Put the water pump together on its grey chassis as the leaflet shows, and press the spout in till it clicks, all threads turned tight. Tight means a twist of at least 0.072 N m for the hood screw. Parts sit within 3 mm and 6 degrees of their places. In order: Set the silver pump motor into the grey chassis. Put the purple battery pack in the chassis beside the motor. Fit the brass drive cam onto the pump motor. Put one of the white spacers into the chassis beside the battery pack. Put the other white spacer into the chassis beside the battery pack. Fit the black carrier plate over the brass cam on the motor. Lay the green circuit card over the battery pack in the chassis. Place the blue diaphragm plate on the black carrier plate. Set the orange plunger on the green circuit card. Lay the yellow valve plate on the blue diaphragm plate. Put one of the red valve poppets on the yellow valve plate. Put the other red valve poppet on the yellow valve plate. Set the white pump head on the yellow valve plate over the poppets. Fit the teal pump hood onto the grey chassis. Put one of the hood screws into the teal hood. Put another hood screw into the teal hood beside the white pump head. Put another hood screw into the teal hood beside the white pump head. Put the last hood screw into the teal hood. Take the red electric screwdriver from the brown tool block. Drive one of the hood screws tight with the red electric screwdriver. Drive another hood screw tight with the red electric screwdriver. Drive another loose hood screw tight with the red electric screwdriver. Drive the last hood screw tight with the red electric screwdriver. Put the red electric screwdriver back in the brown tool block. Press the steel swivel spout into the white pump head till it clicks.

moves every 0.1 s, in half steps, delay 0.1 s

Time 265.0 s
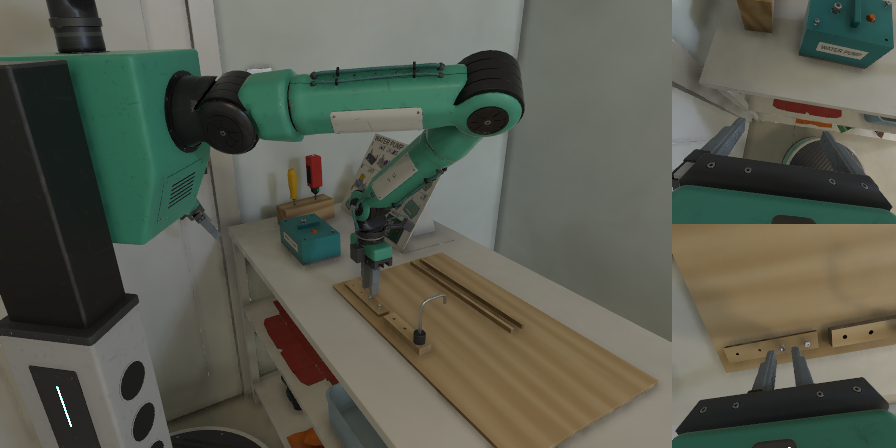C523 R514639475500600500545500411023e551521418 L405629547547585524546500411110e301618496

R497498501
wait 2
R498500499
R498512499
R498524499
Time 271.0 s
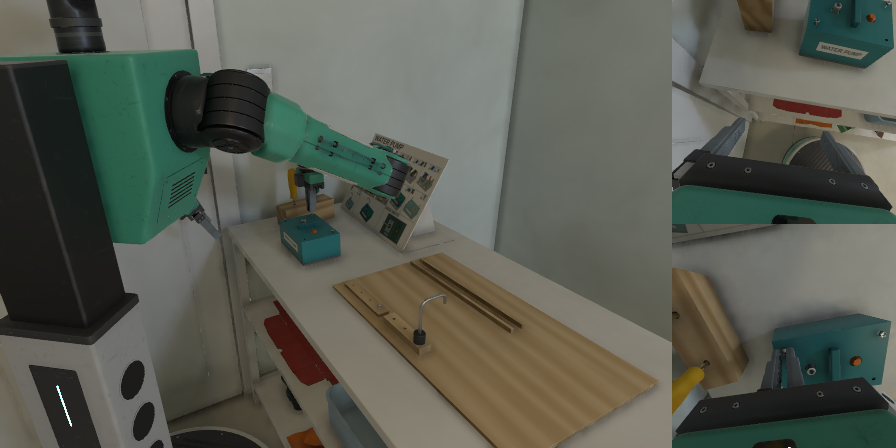C523 R475627575500600499545499411008e523575495 L405629547547585524546500411110e301618496

R499508497
R499508497
R501508498
R500508500
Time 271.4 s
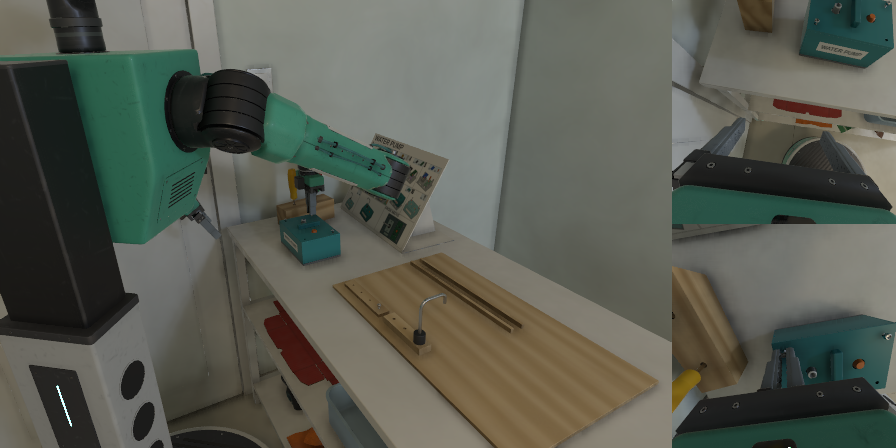C523 R475629575500600500545500411008e522575495 L405629547547585524546500411110e301618496

R498506499
hold
hold
R498498499
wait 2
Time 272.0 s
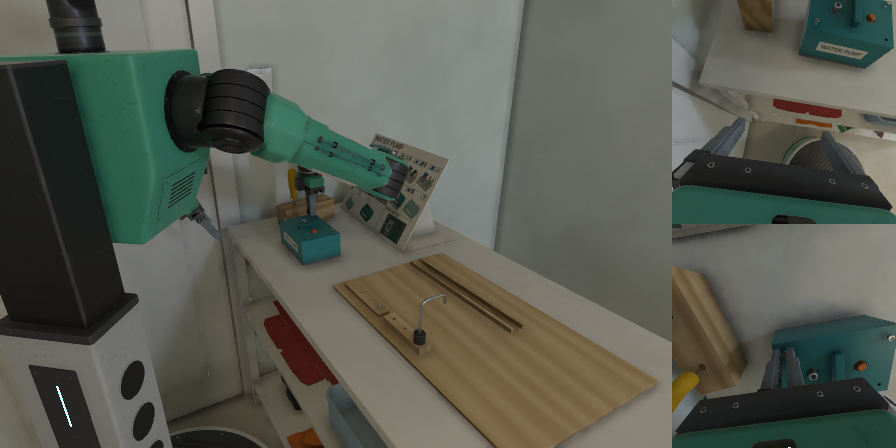C523 R475630575500600500545500411008e522576495 L405629547547585524546500411110e301618496

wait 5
R498498499500500500510
R498498499500500500507
hold
R499488497
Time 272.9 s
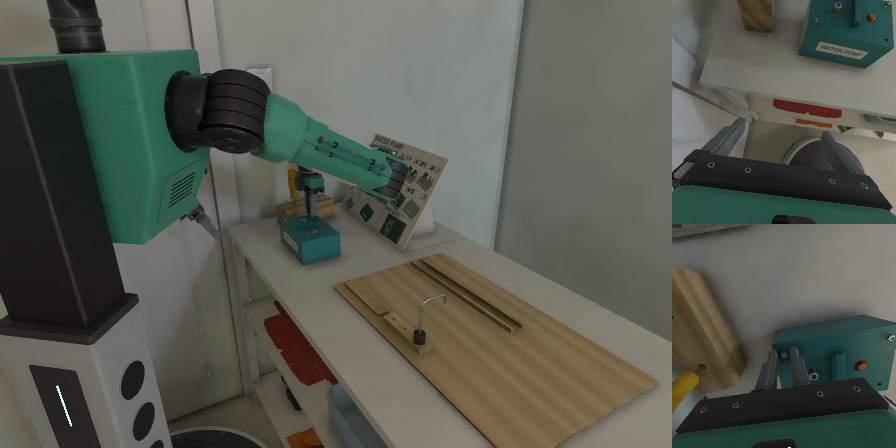C523 R475630575500600500545500411015e522576495 L405629547547585524546500411110e301618496

R500472496
R509458475
R524452441
R537468405
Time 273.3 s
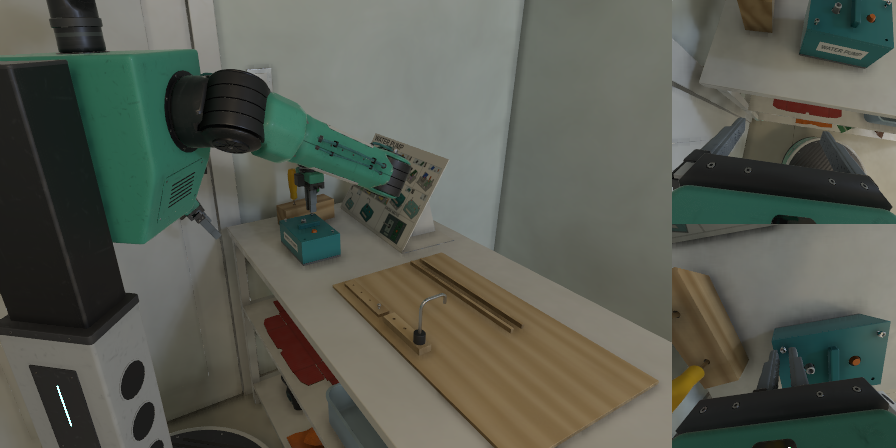C523 R475625573500600500545500411015e524574494 L405629547547585524546500411110e301618496

R547492383
R549510373
R550514371500500500508
R550516371
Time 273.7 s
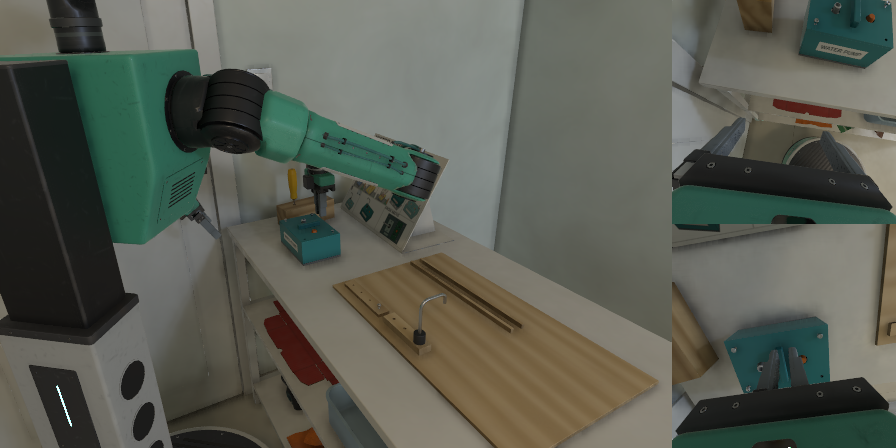C523 R484622551500600500545500411015e537570475 L405629547547585524546500411110e301618496

R550516369
R549516368
R548514370
R550514371
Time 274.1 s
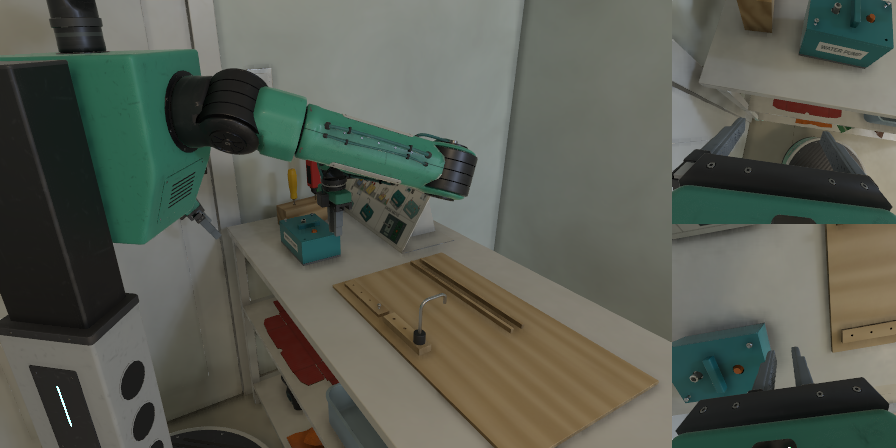C523 R495626525501600501545500411023e548559450 L405629547547585524546500411110e301618496

R549514373
R550514371
R550514371499502502500
R547514372
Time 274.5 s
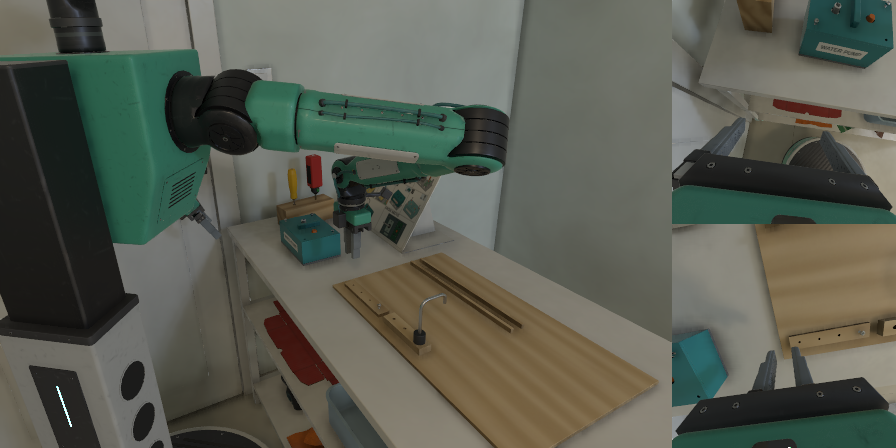C523 R506629498501600501545500411023e553538427 L405629547547585524546500411110e301618496

R547512377
R541516391
R530522415
R520528445
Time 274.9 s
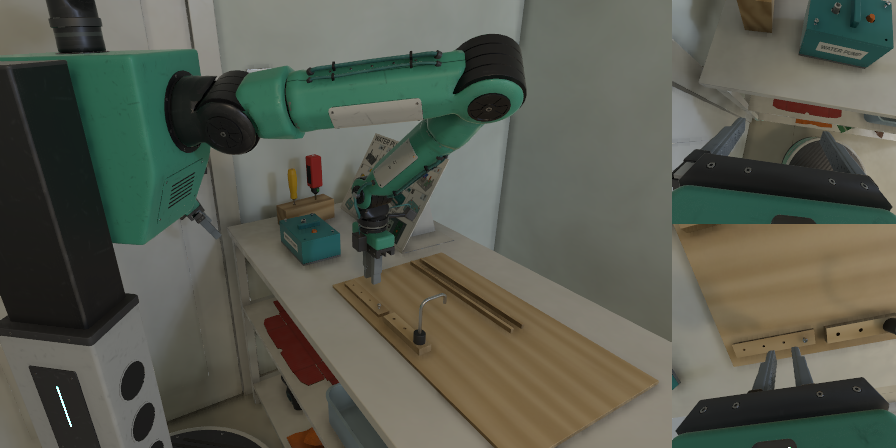C523 R516633474500600501545501411023e550514415 L405629547547585524546500411110e301618496

R509530475
R501522494
hold
hold
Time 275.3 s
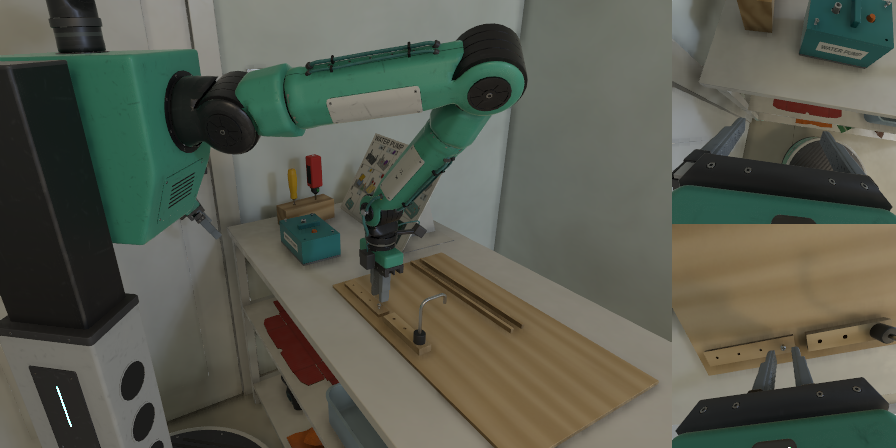C523 R518639467499600500545500411023e550513415 L405629547547585524546500411110e301618496

hold
hold
hold
hold
R497498501
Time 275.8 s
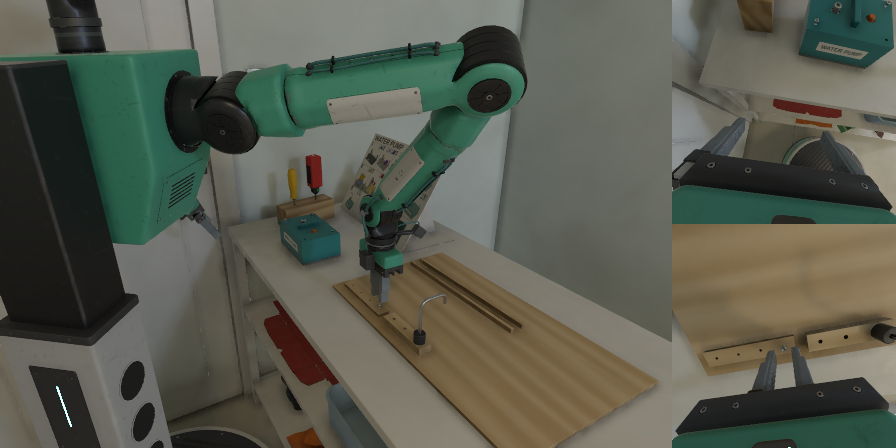C523 R518639467500600500545500411023e550513415 L405629547547585524546500411110e301618496

hold
hold
R499500497
R497512497
R496524498
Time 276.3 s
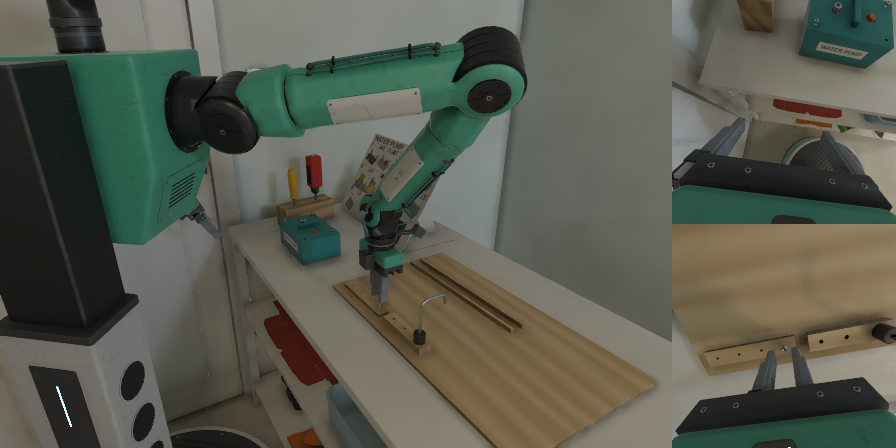C523 R518639467500600500545500411023e550514415 L405629547547585524546500411110e301618496

R496526498
R496520498
hold
hold
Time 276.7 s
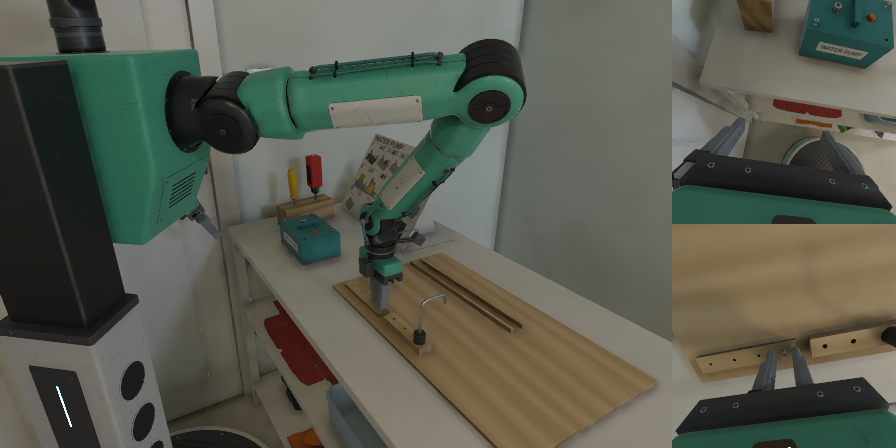C523 R518644467500600500545500411023e551518417 L405629547547585524546500411110e301618496

R498498499
R498498499500500500477
hold
hold
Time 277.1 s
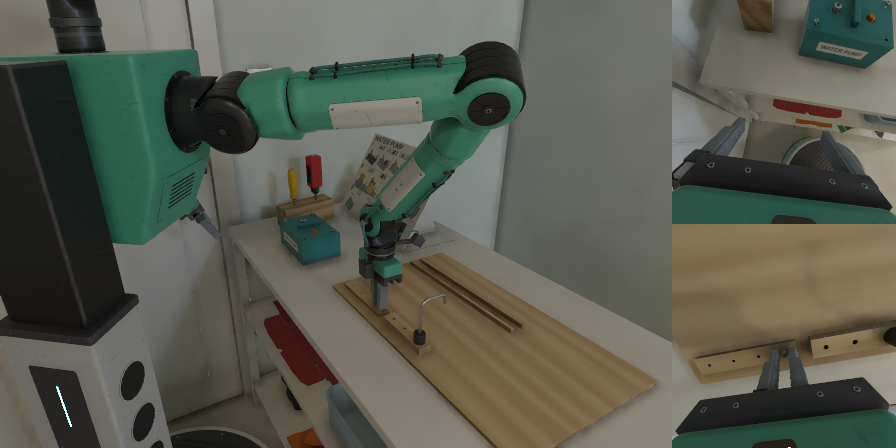C523 R518644467500600500545500411008e551519417 L405629547547585524546500411110e301618496

hold
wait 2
R497480501
R492460509
R466454542
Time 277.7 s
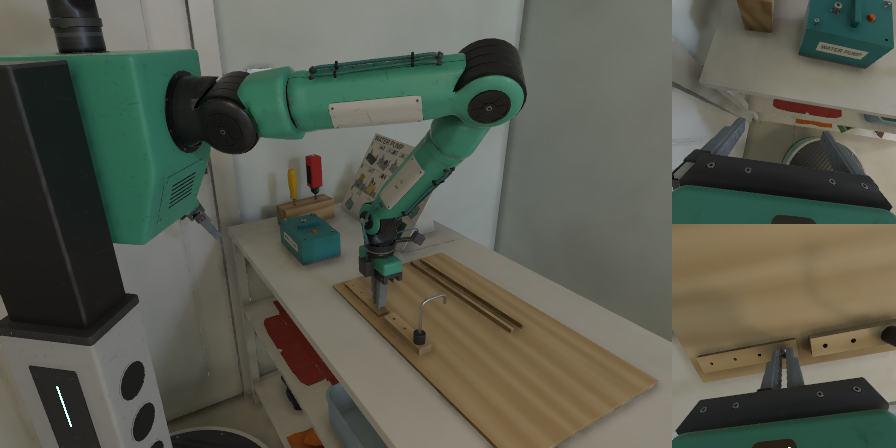C523 R518642467500600500545500411008e551518417 L405629547547585524546500411110e301618496

R440458577
R425466602
R422470610
R418472613
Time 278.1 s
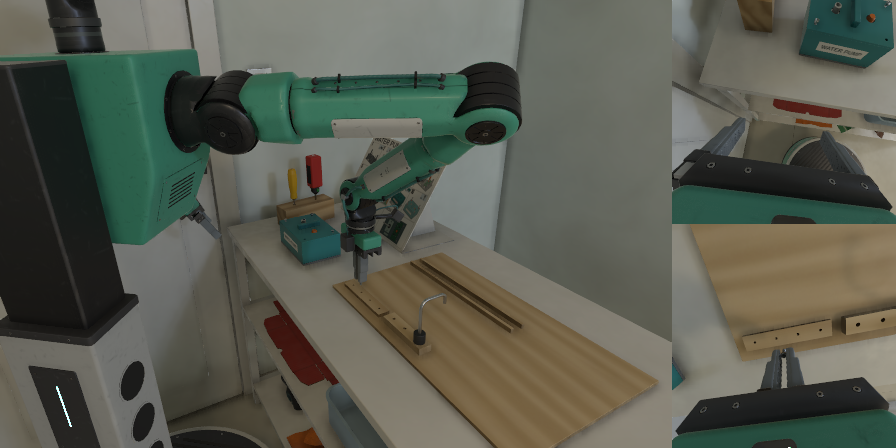C523 R506634484500600500545500410008e552525420 L405629547547585524546500411110e301618496

R417470610e494626589
R416470612501498498500e484624607
R418470613e472614619
R420472609e462600621
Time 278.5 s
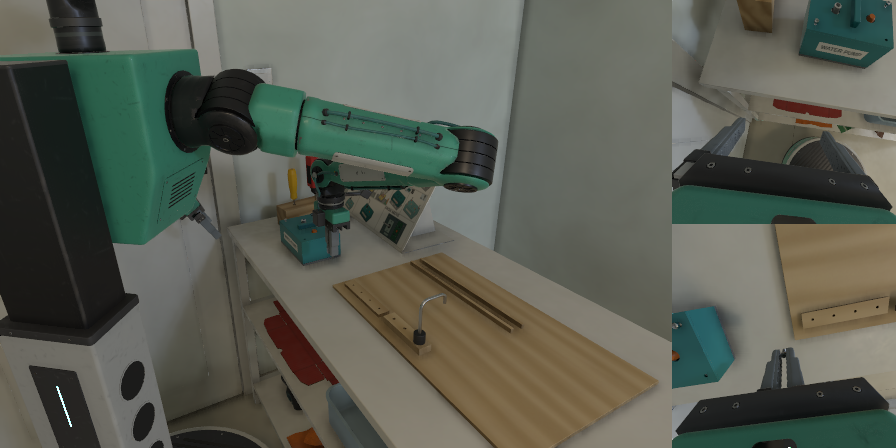C523 R490628507500600500545500411008e551551437 L405629547546585524546500411110e301618496

R422472604e456580621
R432476590
R445484570
R466500542
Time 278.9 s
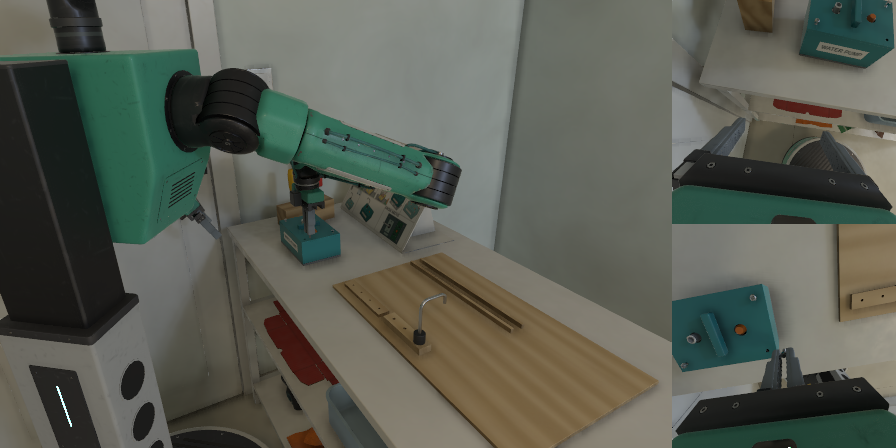C523 R475623528500600500545500411008e543569461 L405629547547585524546500411110e301618496

R483514519
R494512504
hold
hold
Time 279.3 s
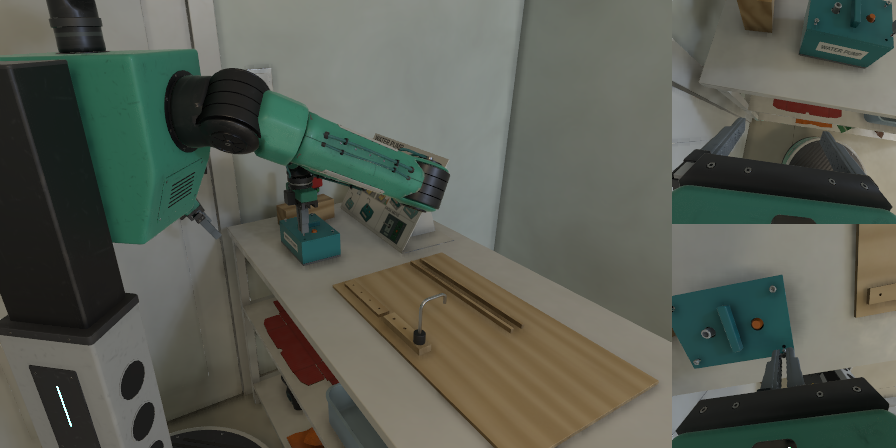C523 R472625532500600500545500411008e539573468 L405629547547585524546500411110e301618496

hold
R498504499
R500510500
hold
hold
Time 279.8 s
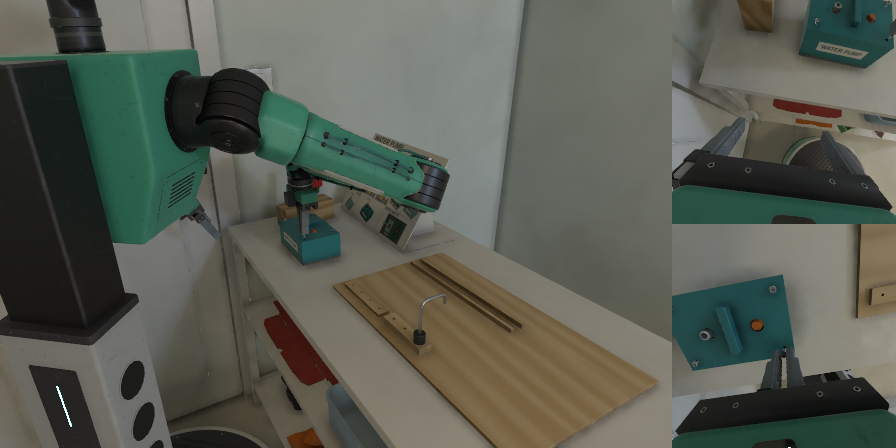C523 R472626532500600500545500411008e539573468 L405629547547585524546500411110e301618496

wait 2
R497500497
R497502497
R499504497
R499506497
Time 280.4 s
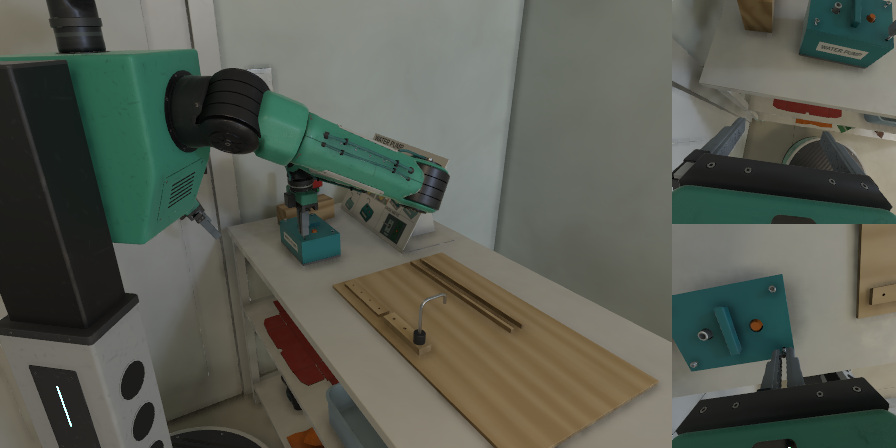C523 R472627532500600500545500411008e539573468 L405629547547585524546500411110e301618496

R499506497
R498506499
R498506499
R498508499
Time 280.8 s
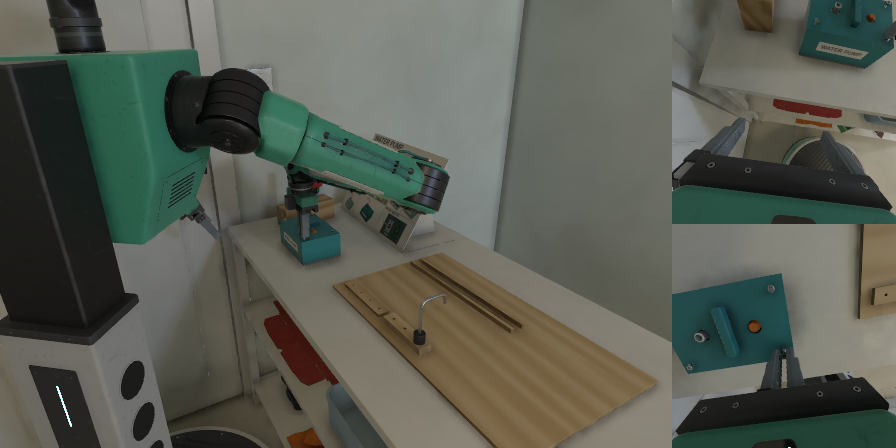C523 R472628532500600500545500411008e538574467 L405629547547585524546500411110e301618496

R498508499
R498506499
R498504499
hold
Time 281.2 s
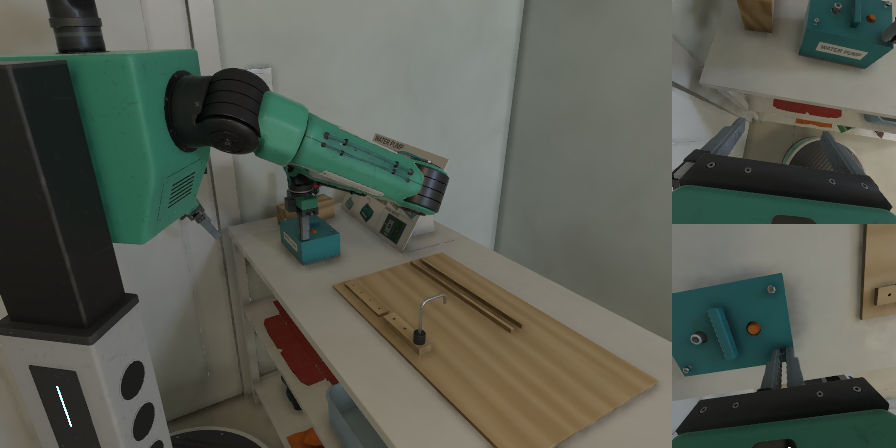C523 R472630532500600500545500411008e538574467 L405629547547585524546500411110e301618496

hold
R498498499
hold
hold
hold
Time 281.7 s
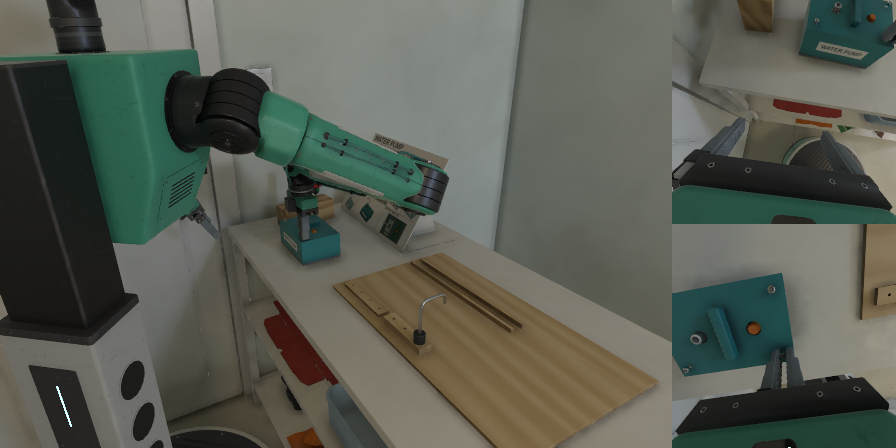C523 R472630532500600500545500411008e538574467 L405629547547585524546500411110e301618496

R498498499500500500510 L519494495502500495460
R498496499500500500507 L547490492505500489460
R499482502 L584484487512500477460
R500462509 L613476482520502465460
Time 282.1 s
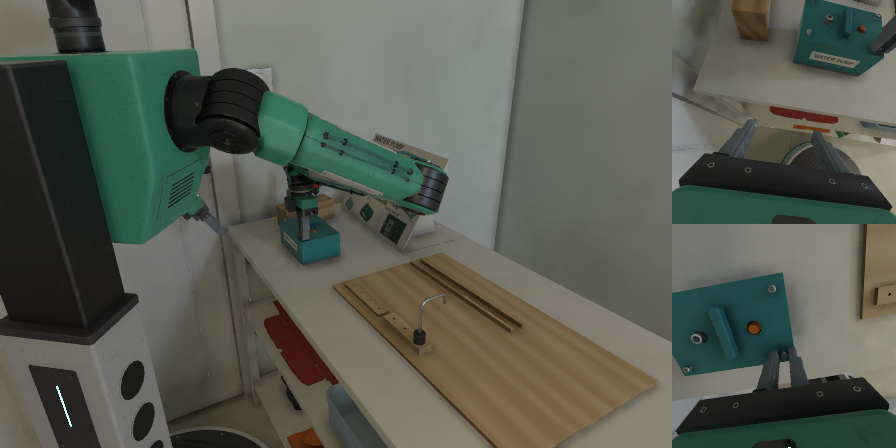C523 R471630532500600500545500411015e538574467 L411628546551582526546500411072e304619496

R502444545 L629472480524502456460
R503434584500498500500 L630470482523502451460
R502432615500496500500 L631476494523502451460
R504434626500494500540 L626482507520500459460
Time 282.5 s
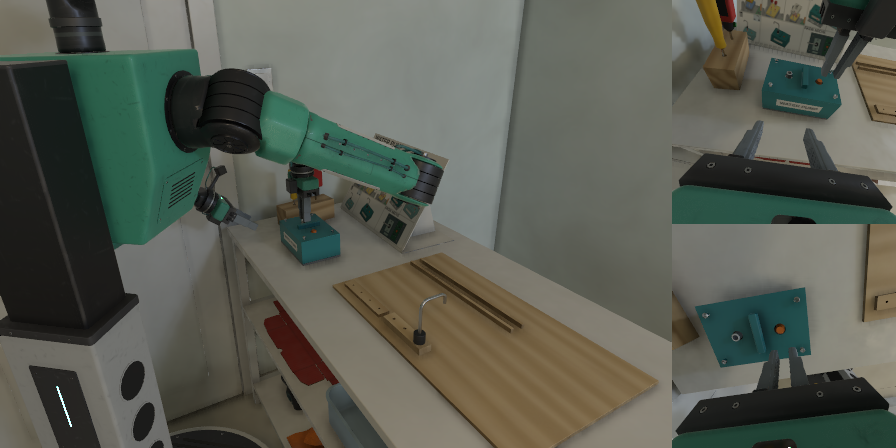C523 R473618544500600500546500411015e537572475 L438623543573558536545500411049e317625488

R506436627500494500540 L613492516515500471462
R507434625501494498528 L593498521509500484500
R504434626501494498500 L566502520
R503434628501492498500 L539502515
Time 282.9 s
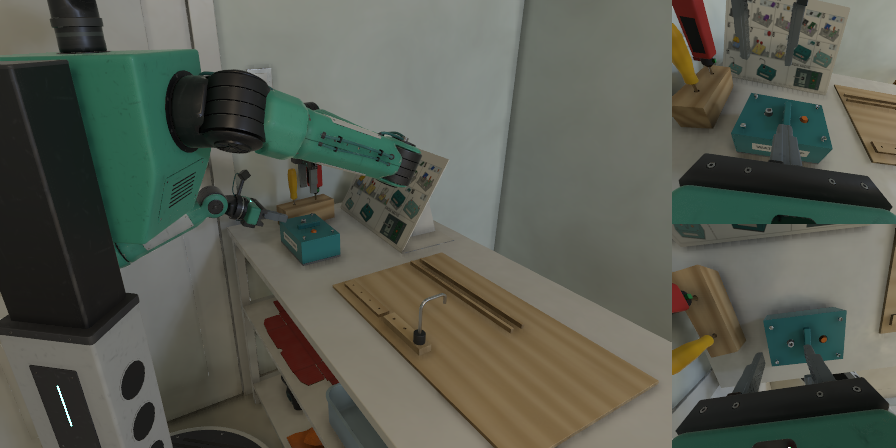C523 R474605570500600499550500413058e528567494 L461622547582541541545500411000e333626485

R504436626503494499500 L514502508
R505434624503494499500 L504498502
R505434624503494499500
R505442618
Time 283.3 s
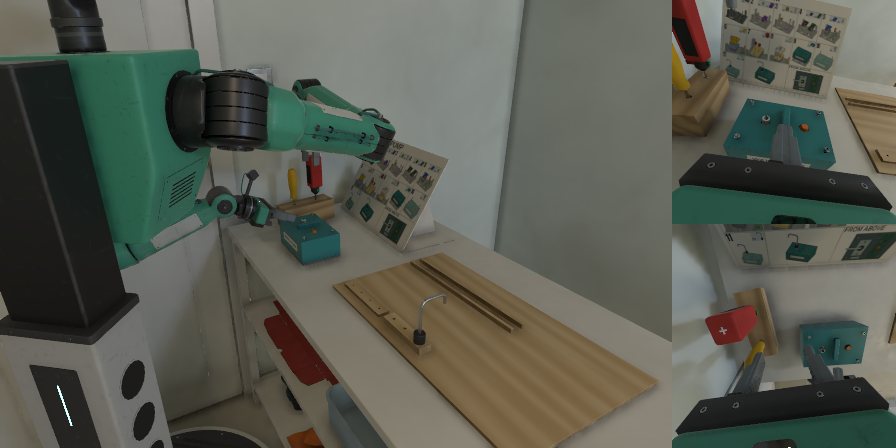C523 R475592597499600499554499416058e515557512 L464622549582541541545500411000e338626487

R505468598503498497500
R503498573503498497500
R502520540
R501526513
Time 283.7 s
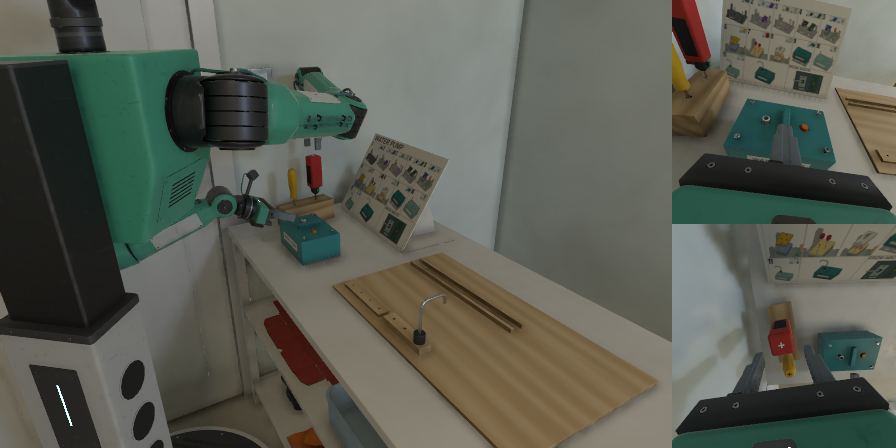C523 R476587616500600499555500417058e500546526 L464622549582541541545500411000e338626487

R501520498
hold
R499500497
hold
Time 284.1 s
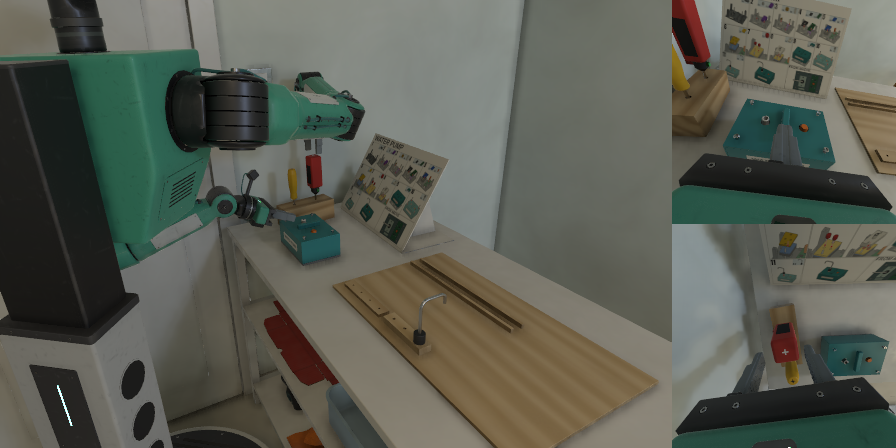C523 R476590616500600500555500417058e498547526 L464622548582541541545500411000e338626487

hold
hold
R497498497
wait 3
R496516494e494516499
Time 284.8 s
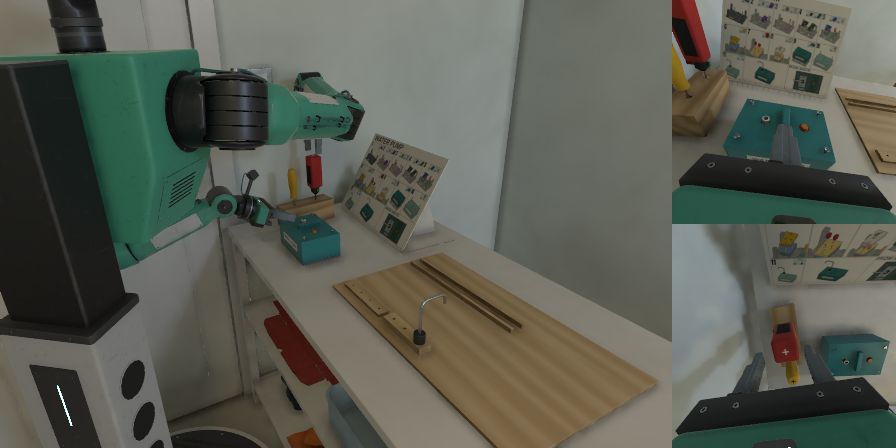C523 R476590617500600500555500417058e498547526 L464622549582541541545500411000e338626487

R495536491501502498500e493530497
R495558491e493532497
R497564497e490528498
R499564497
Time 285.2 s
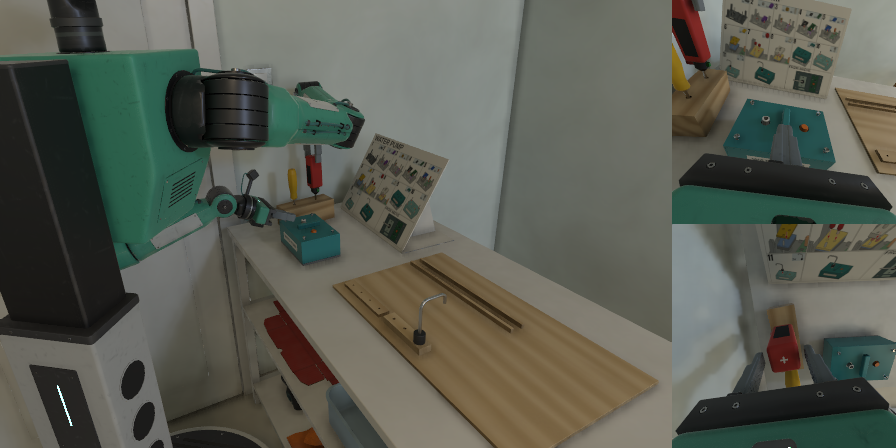C523 R476599616501600500555500416058e498552525 L464622549582541541545500411000e338626487

R499554497
R499538497
R499524497
R499510497
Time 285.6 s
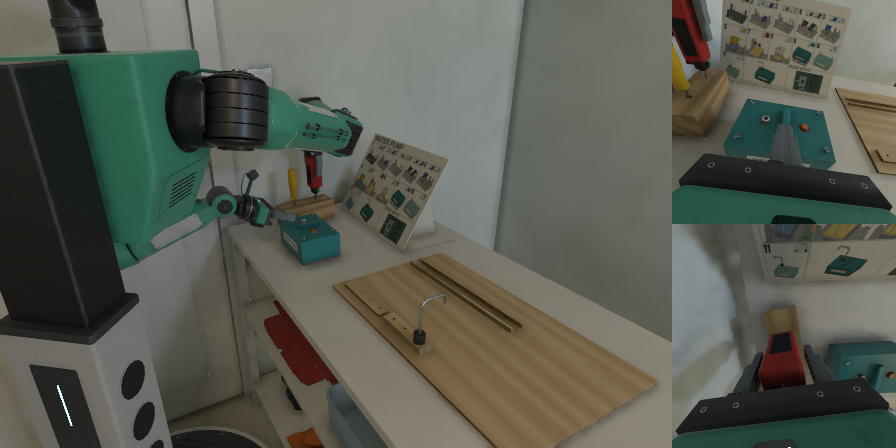C523 R476610616501600500555500416058e497557525 L464622549582541541545500411000e338626487

hold
hold
R499498497500500500460
R496498498500500500460
R496498498500500500460
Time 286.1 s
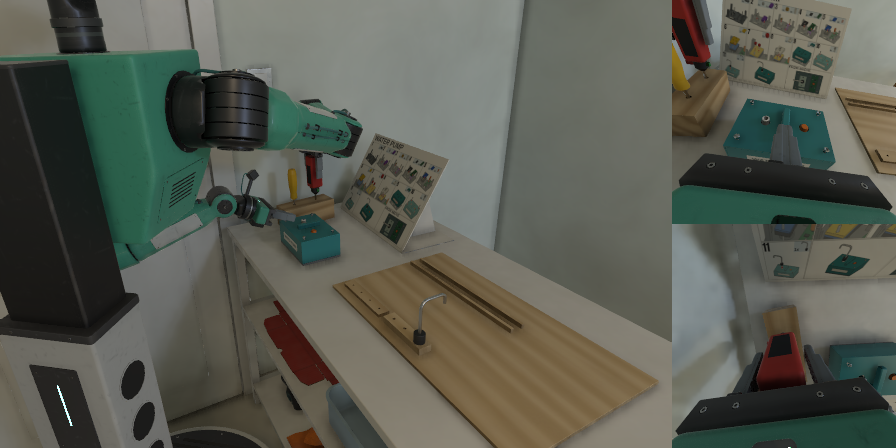C523 R476611616501600500555500416047e497557524 L464622549582541541545500411000e338626487

R496496498500500500460
R497496497500500500490
R497496497500500500490
R499496497500500500490
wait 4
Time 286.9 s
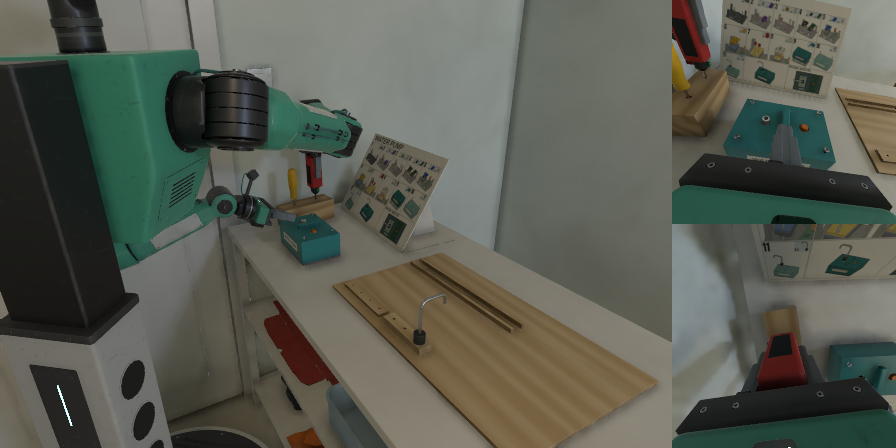C523 R476611616501600500555500416042e497557525 L464622549582541541545500411000e338626487

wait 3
R497494497
hold
hold
R497476497 L498510495
R496454498 L499522493
R496418498 L499526493
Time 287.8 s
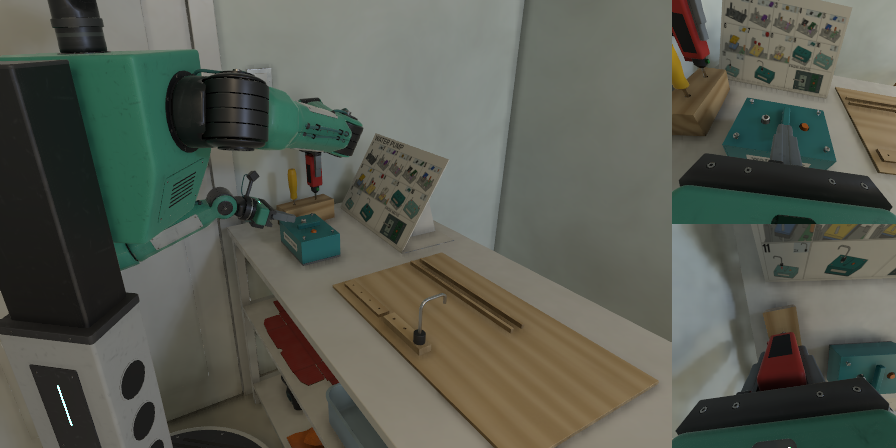C523 R476609616501600500555500416042e497557525 L464624548582541541545500411000e338626486

R496390494 L499522493
R494378473 L498516495
R494392443e544478480 L497512497
R495430406e572496455 L498510499
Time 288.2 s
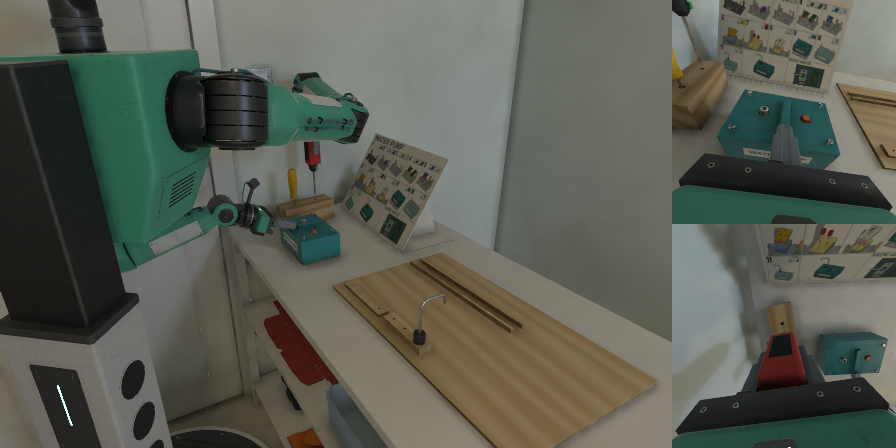C523 R475588612501600500555500416042e501548525 L464629548582541541545500411000e337626485

R494470379e597486433 L499510497
R494500364e599490423 L499508497
R493506362e588488423 L499512497
R490512363497500503500e575498424 L498516499
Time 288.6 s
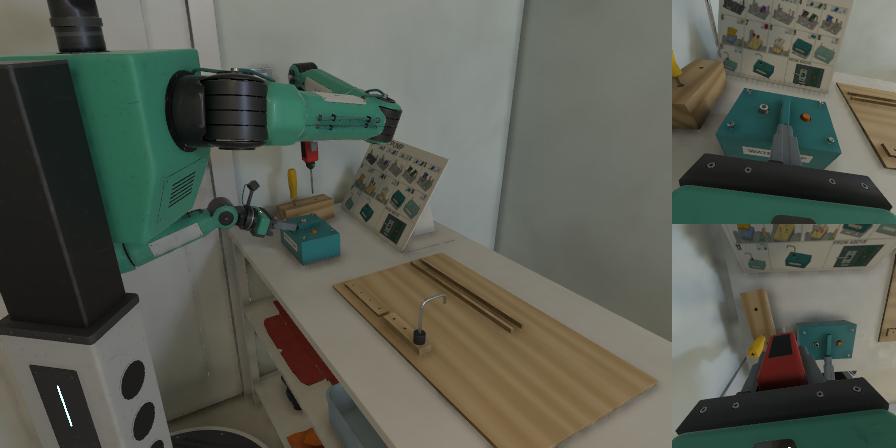C523 R474582588502600502555500416042e519546512 L465629547582540541545500410000e336626484

R491510365e567502422 L496520500
R492512363
R492510363
R492510368497500501500
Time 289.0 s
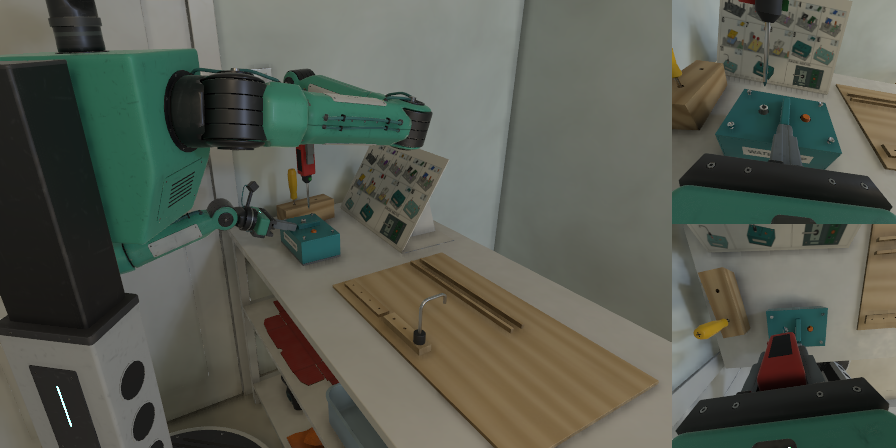C523 R473584560501600501555501416042e534546496 L464629547583538541545500410000e336626484

R493510375
R493510392
R494510414497500501500
R495514447
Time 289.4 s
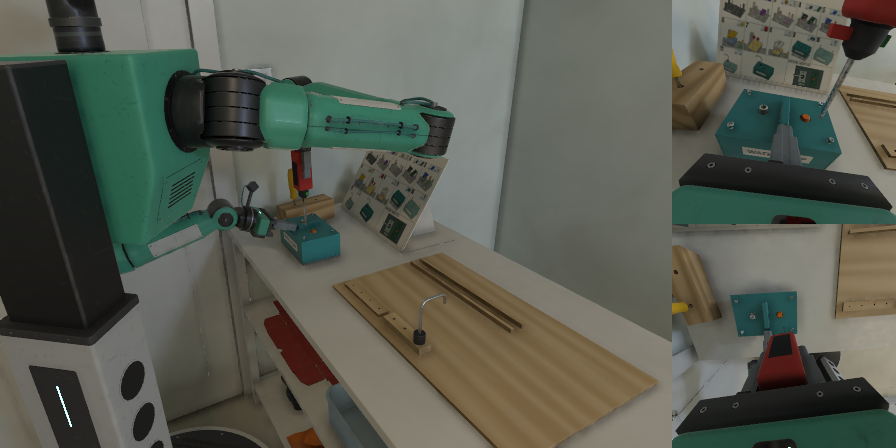C523 R472587536501600501555500416042e543547481 L465629547583538541545501410000e336626484

R497518477
R498512495
R498504499
hold
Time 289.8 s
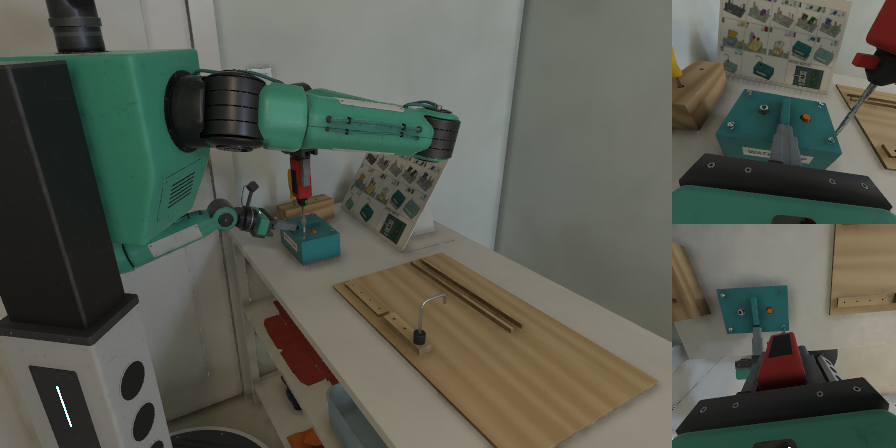C523 R472590532500600500555500416042e544548476 L465629548583538541545500411000e336626484

hold
hold
R498496499
R498498499
R497498501
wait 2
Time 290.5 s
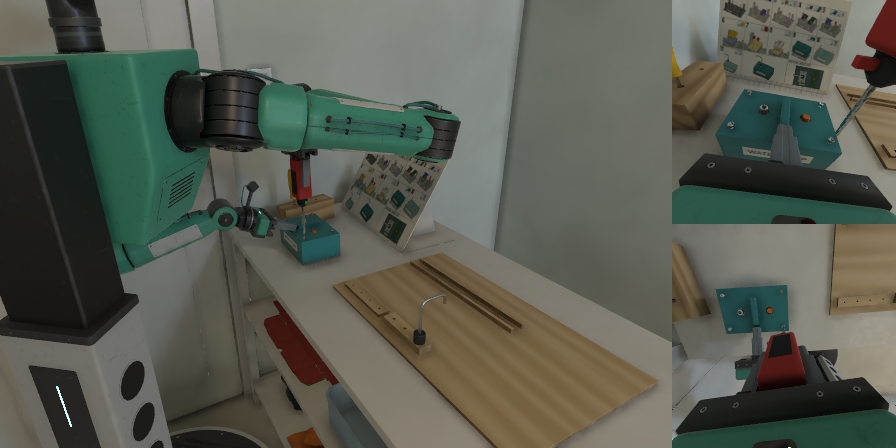C523 R472590531500600500555500416042e544549476 L465629547583538541545500411000e336626484

hold
R498500499
R498504499
R498508499
R497508501
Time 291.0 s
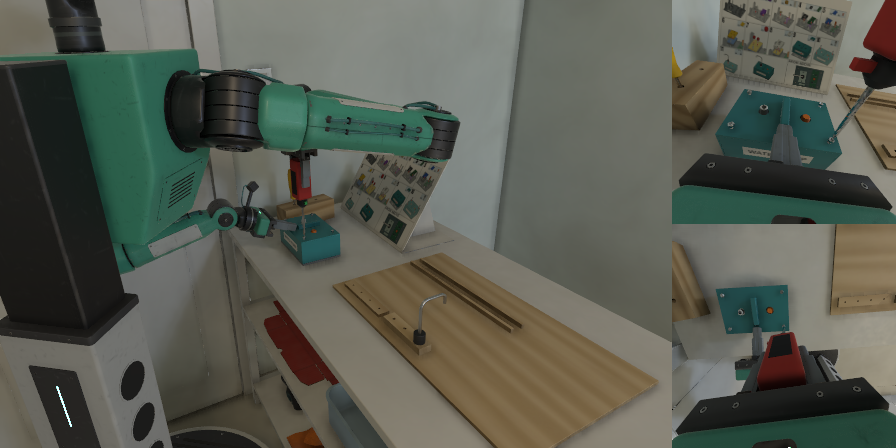C523 R472591532500600500555500416042e544549476 L465629547583538541545500411000e336626484

R498512499
R498514499
R500518500
R500522500
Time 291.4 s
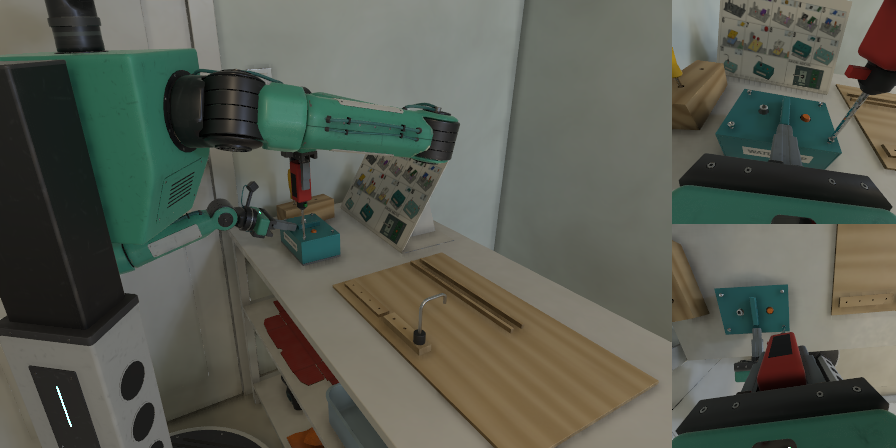C523 R471593532500600500555500416042e544549476 L464629547583538541545501411000e336626484

R500524500
hold
hold
hold
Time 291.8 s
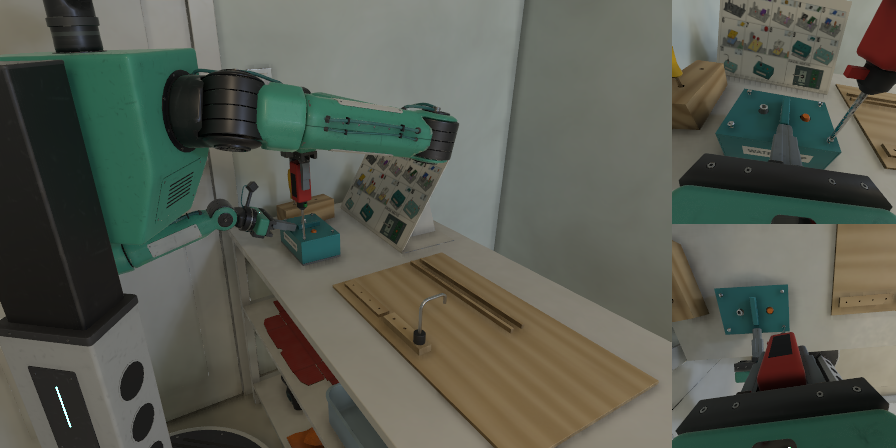C523 R471593532500600500555500416042e544550476 L464629547583538541545501411000e336626485

hold
hold
hold
hold
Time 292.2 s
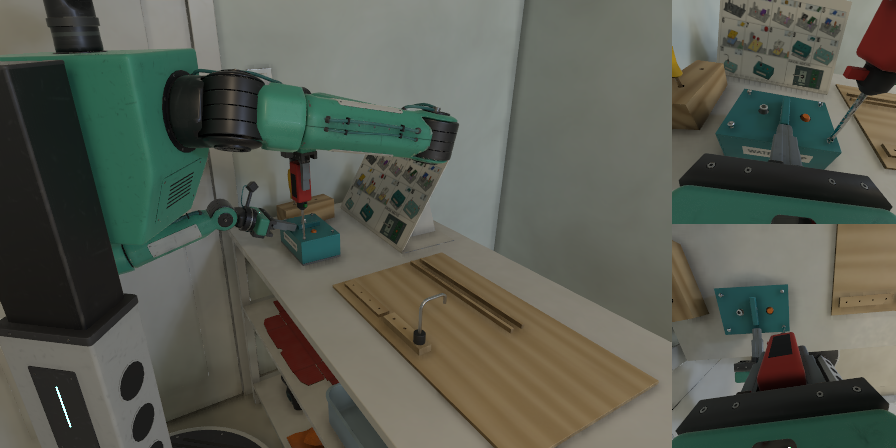C523 R471593532500600500555500416042e544550476 L464629547583538541545501411000e336626485

hold
hold
R501522498
hold
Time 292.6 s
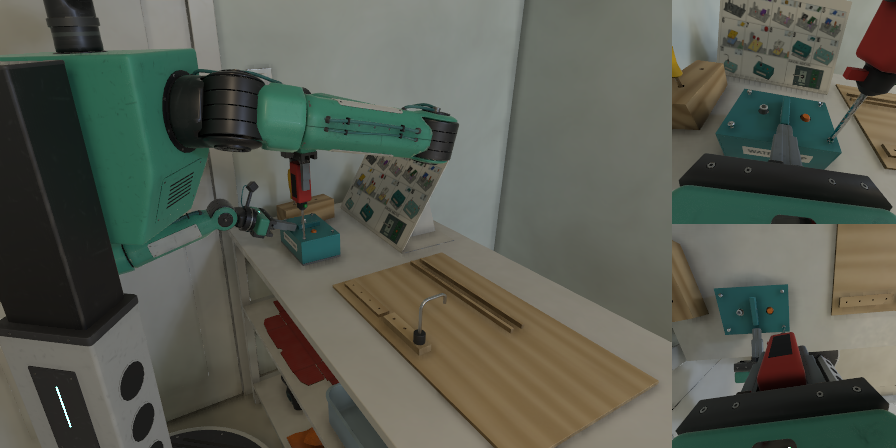C523 R471593532500600500555500416042e544550476 L464629547583538541545501411000e336626485

hold
R500522500
hold
hold
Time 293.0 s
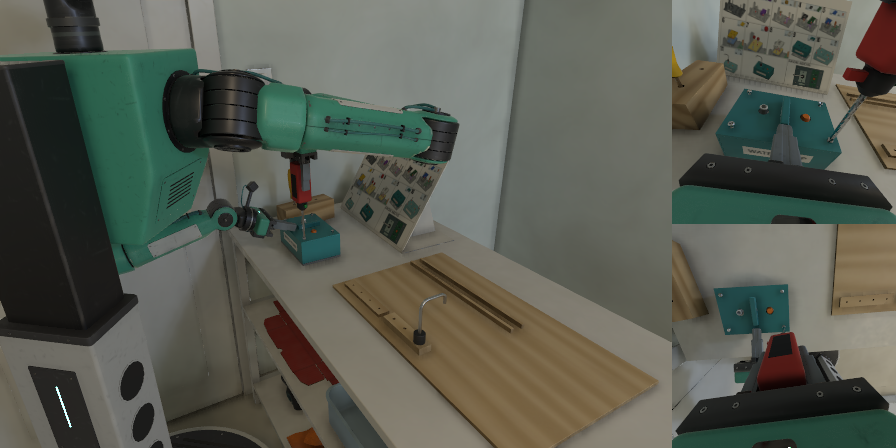C523 R471593532500600500555500416042e544550476 L464629547583538541545501411000e336626485

hold
hold
hold
hold
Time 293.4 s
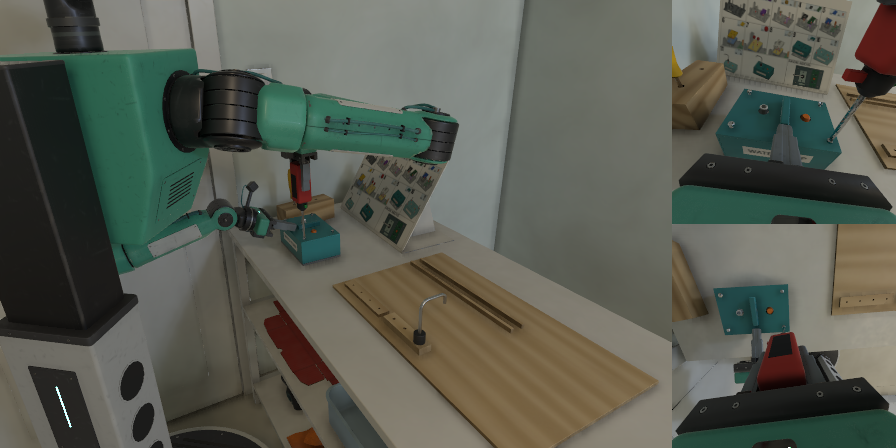C523 R471593532500600499555499416042e544550476 L464629547583538541545500411000e336626485

R499520497
hold
hold
R500520500
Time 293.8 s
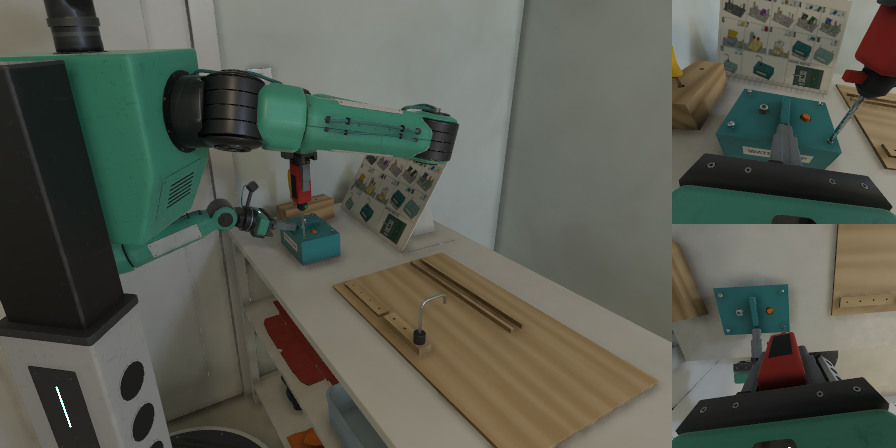C523 R471594532500600500555500417042e544550476 L464629547583538541545500411000e336626485

hold
hold
L497520501
hold
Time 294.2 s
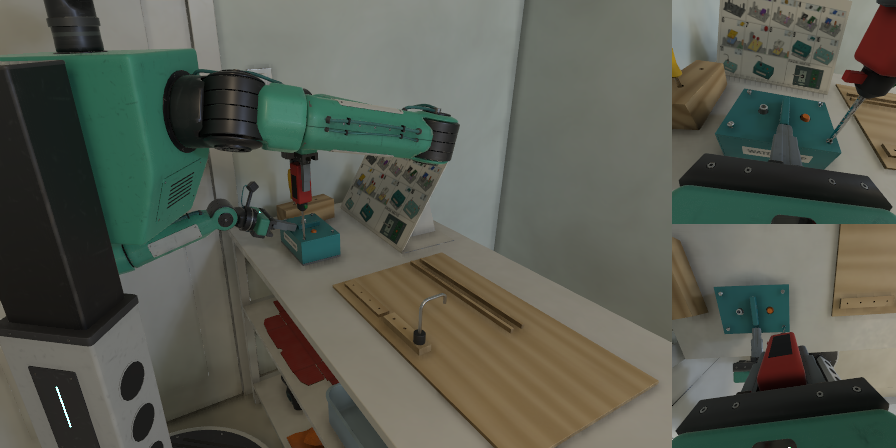C523 R472594532500600500556500417042e544550476 L464629547583538541545501411000e336626485

hold
hold
R501522498
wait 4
R500522500500496500500
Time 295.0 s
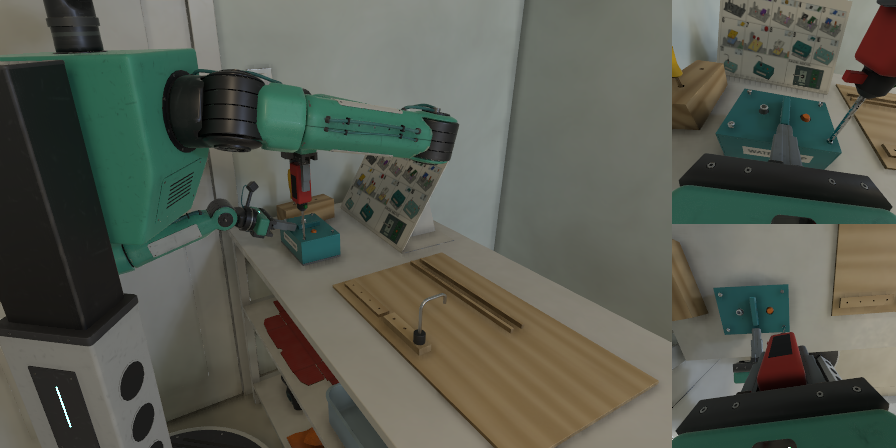C523 R471594532500600500555500417042e544550476 L464629547583538541545501411000e336626485

R500520500500492500500
R499512497
R499502497
R499492497
